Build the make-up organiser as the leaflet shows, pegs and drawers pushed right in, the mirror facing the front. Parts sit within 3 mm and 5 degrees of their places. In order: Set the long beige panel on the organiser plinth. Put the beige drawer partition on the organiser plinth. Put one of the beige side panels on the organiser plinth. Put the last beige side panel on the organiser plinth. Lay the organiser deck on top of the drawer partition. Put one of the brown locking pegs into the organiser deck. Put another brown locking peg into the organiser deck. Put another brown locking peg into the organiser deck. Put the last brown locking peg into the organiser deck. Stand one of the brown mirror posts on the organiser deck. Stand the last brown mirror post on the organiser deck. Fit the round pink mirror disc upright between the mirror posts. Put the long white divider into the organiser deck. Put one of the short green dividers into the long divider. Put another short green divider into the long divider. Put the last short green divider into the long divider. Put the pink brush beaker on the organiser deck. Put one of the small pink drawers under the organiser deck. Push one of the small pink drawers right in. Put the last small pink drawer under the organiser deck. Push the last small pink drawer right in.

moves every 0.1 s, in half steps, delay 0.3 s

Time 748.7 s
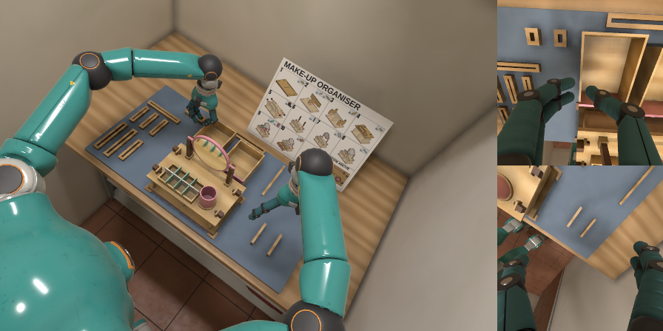C557 R555697338500600499599500512126t500419642i512580643m488579644e546638264 L497730432496600501583504444014t500516645i512485646m488485647e428667411

B494492556
B493492560
B494492557
L500500500 B495493546
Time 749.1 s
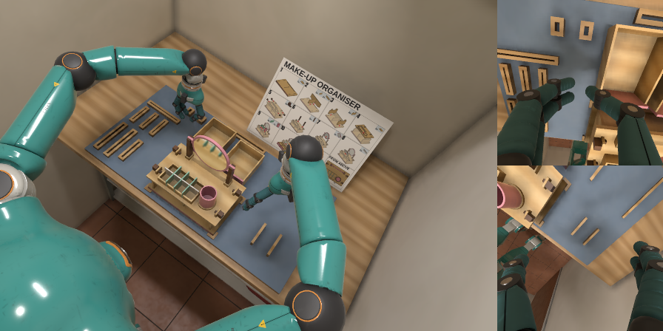C557 R549697347500600499598500521126t500419642i512580643m488579644e547638271 L483730436496600500588504453014t500516645i512485646m488485647e418667409

B497496529
hold
hold
hold
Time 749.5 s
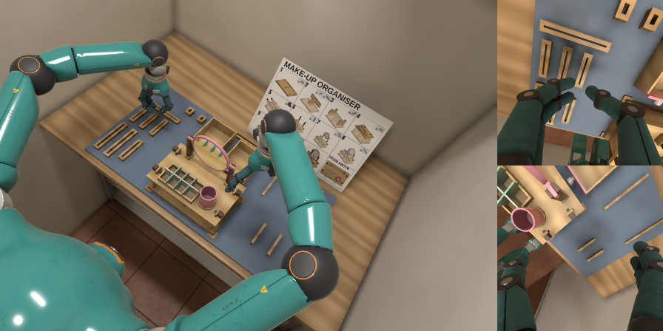C557 R537697361500600499593500536126t500419642i512580643m488579644e547638287 L458730438496600500594503467014t500516645i512485646m488485647e397667401

hold
hold
hold
hold
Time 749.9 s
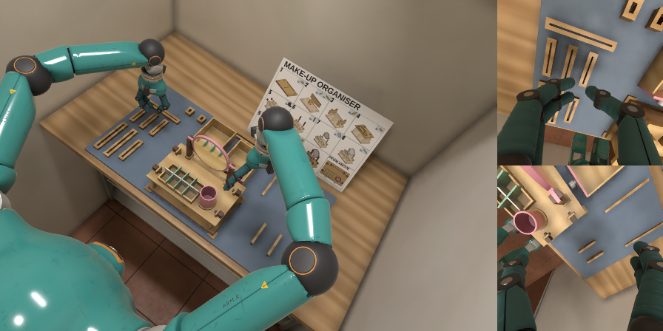C557 R537697362500600499593500537126t500419642i512580643m488579644e547638289 L457730439496600500594504467014t500516645i512485646m488485647e395667400

R516478503 L520502490500504500500t500506500i500494500m500494500
R532454506 L543502478500506500500t500515500i500485500m500486500
R547432509 L566504469501510498500t500522500i500478500m500478500
R555424510499500502500 L580506462499512497500t500527500i500473500m500473500
R549432510 L587506457499514497500t500528500i500472500m500471500
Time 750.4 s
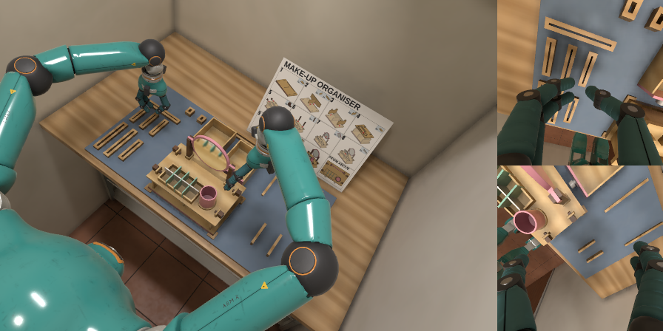C557 R538695362500600499593500537126t500419642i512580643m488579644e547638289 L458730438496600500594504466016t500517645i512484646m488484647e396667400

R534450507500500500500 L589506456499514497500t500528500i500471500m500471500
R518474504 L591506457501514498500t500518500i500478499m500478499
R506492501 L589506456501514498500t500513500
L587504457499514497500i500494499
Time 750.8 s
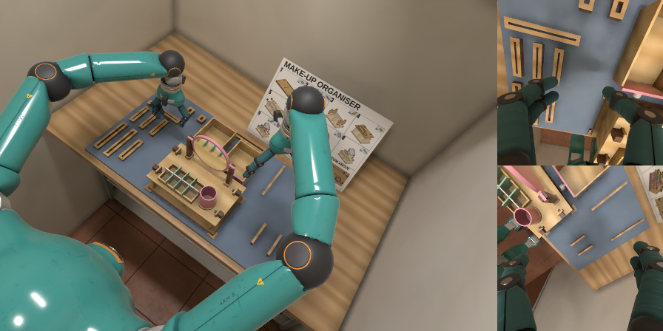C557 R549680364499600499593501537126t500419642i512580643m488579644e544636292 L474731430497600500591502459071t500545646i512457647m488457647e408669399

L580506462499512497500i500498500
L557516474500508500500
L531524486500504500500
L512518494501502498500
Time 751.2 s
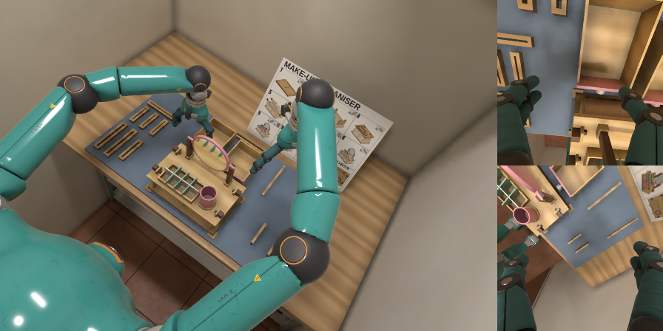C557 R551677364499600499593501537126t500419642i512580643m488579644e543636293 L494732421499600499586501449112t500565646i512436646m488436647e425671393

hold
hold
hold
L500512500
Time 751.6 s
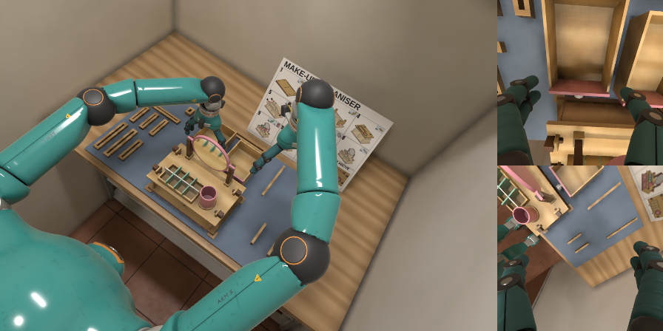C557 R551677364499600499593501537126t500419642i512580643m488579644e543636293 L502736416499600499584500446114t500566646i512435647m488435646e433674389

L500524500
L500530500
L500528500
L500528500
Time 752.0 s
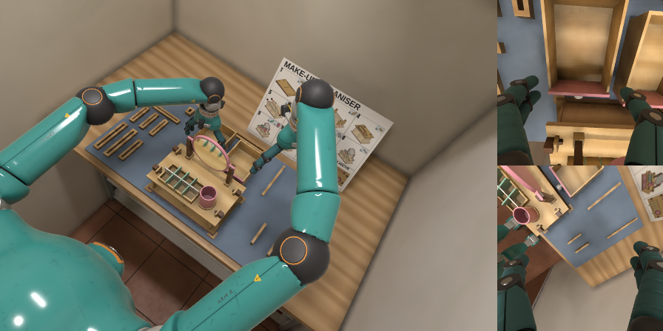C557 R551677364499600500593501537126t500419642i512580643m488579644e543636293 L502736417499600499584500446114t500566646i512435647m488435646e433674389

L500526500
hold
hold
L500500500t500495500i500504500m500505500
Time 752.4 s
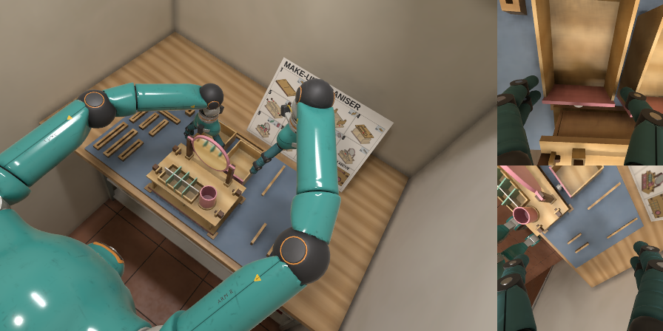C557 R551677364499600500593501537126t500419642i512580643m488579644e543636293 L502743416499600499584500446114t500566646i512435647m488435646e433678389

Lt500494500i500505500
Li500505500m500505500
Li500505500m500505500
Lt500499500i500505500m500506500
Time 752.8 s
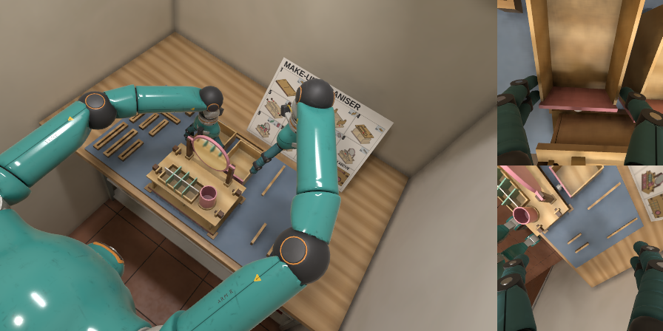C557 R551677364499600500593501537126t500419642i512580643m488579644e543636293 L502745416499600499584500446110t500564646i512437647m488437646e433679389

Li500505500
Lt500502499i500501500m500500501
Lt500488501i500509501m500509501
Lt500473501i500519501m500520501
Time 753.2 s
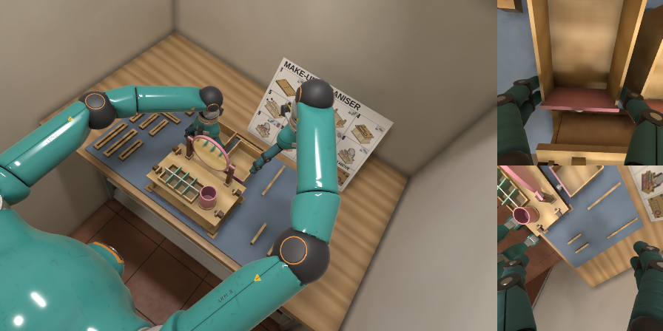C557 R551677364499600500593501537126t500419642i512580643m488579644e543636293 L502745416499600499584500446102t500561646i512442646m488442646e433679389

Lt500462499i500528500m500529499
L500498500
L500482500t500462497i500529499m500530498
L499464502
L500442500
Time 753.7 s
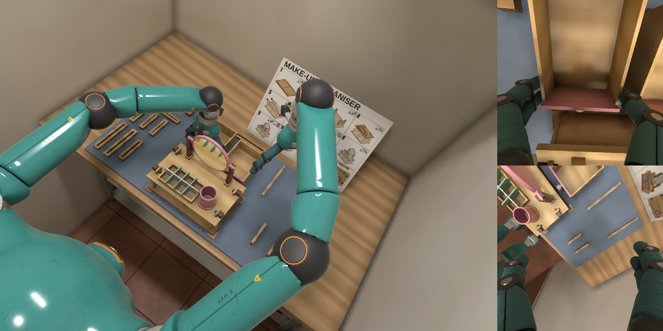C557 R551677364499600500593501537126t500419642i512580643m488579644e543636293 L502745416500600499584500446098t500559646i512444647m488444647e433679389

L500428500
L500420500
L500418500
L501418498
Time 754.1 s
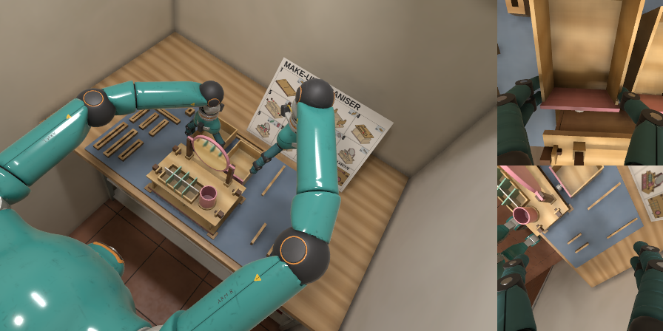C557 R551677364499600500593501537126t500419642i512580643m488579644e543636293 L502738417499600499584500446098t500559646i512444647m488444647e433675389

L503422499
L503436499
L500452500
L500474500
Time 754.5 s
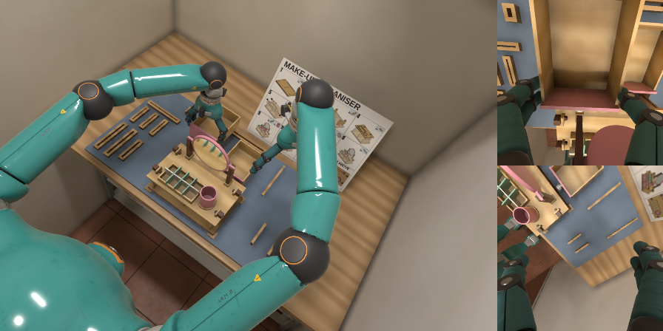C557 R551677364499600500593501537126t500419642i512580643m488579644e543636293 L502720417499600499584500446098t500559646i512444647m488444646e434666387

hold
L500500500
hold
L495498502
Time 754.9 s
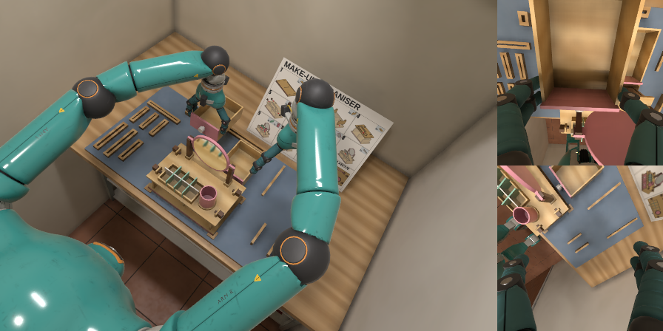C557 R551677364499600500593501537126t500419642i512580643m488579644e543636293 L502710417499600499584500446098t500559646i512444647m488444646e436662385

L474498503
L449498505
L421498507e402480544
L403496509
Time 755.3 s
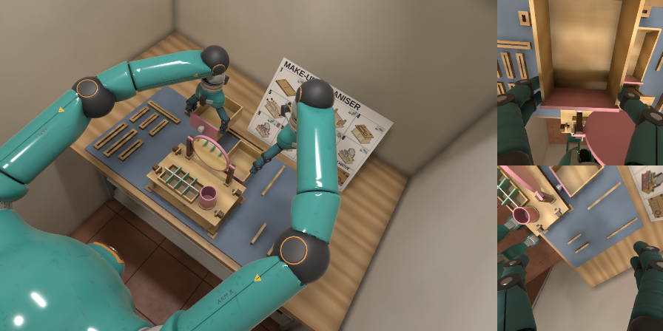C557 R551677364499600500593501537126t500419642i512580643m488579644e543636293 L501710417499600499584500445098t500559646i512444647m488444646e435662385

L394496510
L392496509
L391496506
L394496501
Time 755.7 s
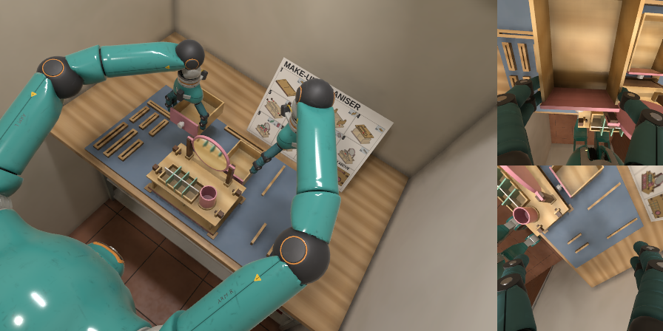C557 R551677364499600500593501537126t500419642i512580643m488579644e543636293 L484709419500600500584500446098t500559646i512444647m488444646e416658394

L395496488
L401494471
L424492442500500500500
L451492417e437486484
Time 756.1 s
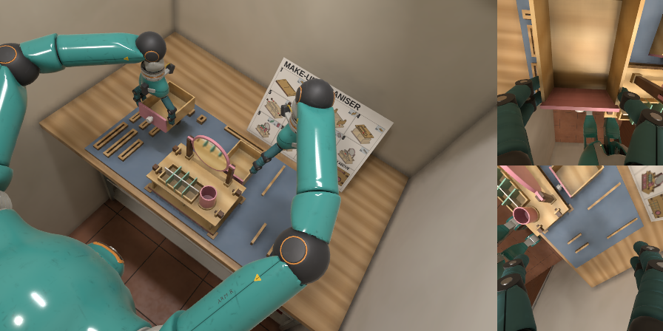C557 R551677364499600500593501537126t500419642i512580643m488579644e543636293 L460708419500600500584500446098t500559646i512444647m488444646e392657398

L484494402e470484488
L514496396500502500500e501482494
L534496399
L542496401500500500500
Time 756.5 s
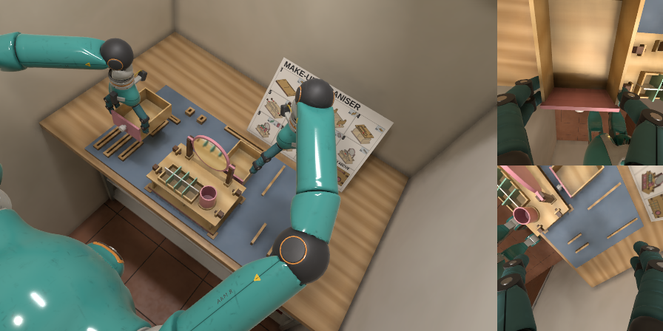C557 R551677364499600500593501537126t500419642i512580643m488579644e543636293 L446707405500600500584500446098t500559646i512444647m488444646e373655395

L547494401
L547498401
L548498403e572478497
L548498403e578474490
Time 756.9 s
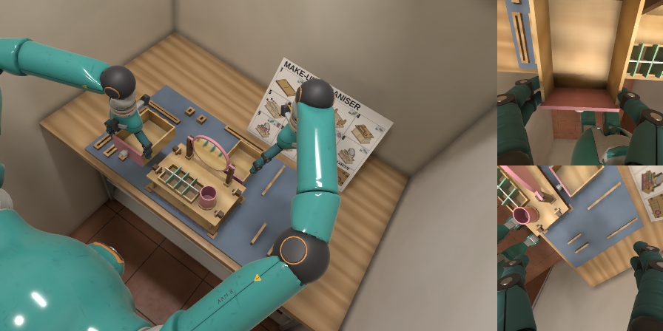C557 R551677364499600499593501537126t500419642i512580643m488579644e543636293 L453706384500600501584501445097t500559646i512444647m488444646e377652395

L546496402
L545498404501500498500
L545496404
L545498404
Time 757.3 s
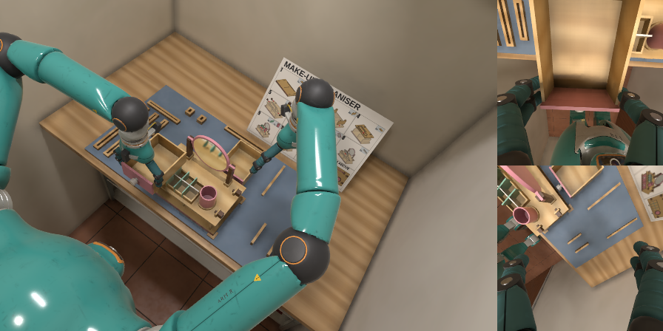C557 R551677364499600499593501537126t500419642i512580643m488579644e543636293 L463706362500600501584501445097t500559646i512444647m488444646e393647394

L548498403e590478459
L546504407e587478451
L538530420501502498500
L526560439
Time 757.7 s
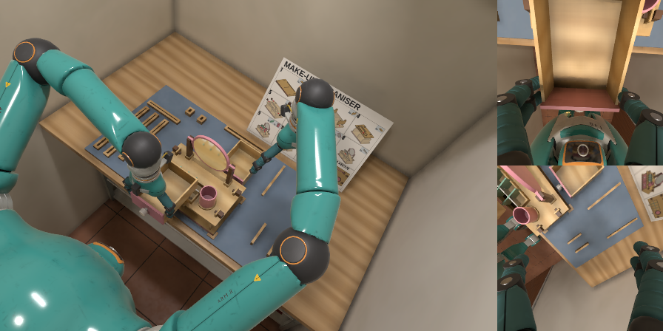C557 R551677364499600499593501537126t500419642i512580643m488579644e543636293 L473706341501600502584501445097t500559646i512444647m488444646e412643389

L515580467
L505592489
L501596498
L498590499e524540505
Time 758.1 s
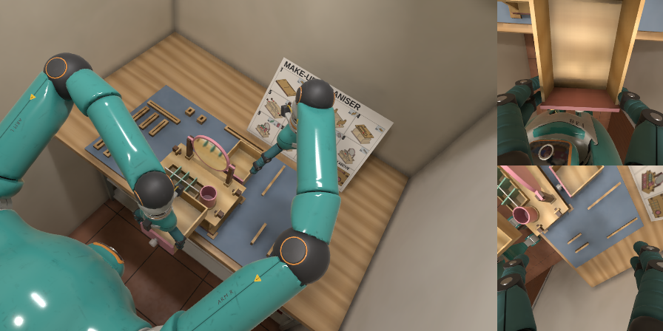C557 R551677364499600500593501537126t500419642i512580643m488579644e543636293 L480714326501600503583501445098t500559646i512444647m488444646e429642380

Re496494500 L498574499
L498554499
L500528500
L499510502
